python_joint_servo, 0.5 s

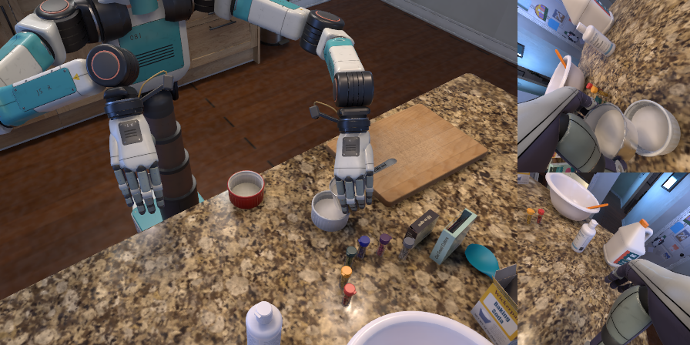R joints 86 52 -68 118 58 -99 74, 521 -200 201, -1 1 -100, 96 -27 -1, 93, tips 15 -10 122, 21 103 119, 4 105 123, -13 106 120, -28 101 98. L joints 78 36 -69 74 72 -60 -20, 691 167 101, 19 18 -96, -65 76 2, 70, tips 16 -5 123, 21 -95 122, 3 -85 123, -12 -82 120, -28 -83 106. Torso joints 433. Camera 1078 -328 774, -58 39 -71, 56 83 -1
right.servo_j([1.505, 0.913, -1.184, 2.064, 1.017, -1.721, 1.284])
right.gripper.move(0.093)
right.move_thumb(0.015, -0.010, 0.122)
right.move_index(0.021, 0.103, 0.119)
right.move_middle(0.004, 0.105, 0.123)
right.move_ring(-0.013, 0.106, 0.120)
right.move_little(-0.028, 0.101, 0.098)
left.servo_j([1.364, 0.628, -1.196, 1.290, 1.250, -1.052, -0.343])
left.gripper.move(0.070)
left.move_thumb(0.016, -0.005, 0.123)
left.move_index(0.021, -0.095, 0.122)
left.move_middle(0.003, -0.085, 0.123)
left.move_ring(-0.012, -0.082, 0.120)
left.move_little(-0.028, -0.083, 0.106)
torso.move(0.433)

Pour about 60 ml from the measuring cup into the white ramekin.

right.servo_j([1.504, 0.914, -1.184, 2.065, 1.017, -1.721, 1.284])
right.move_middle(0.004, 0.104, 0.123)
left.servo_j([1.336, 0.692, -1.219, 1.639, 1.119, -1.122, -0.032])
left.gripper.move(0.054)
left.move_thumb(0.017, -0.043, 0.114)
left.move_index(0.020, -0.076, 0.124)
left.move_middle(0.004, -0.070, 0.121)
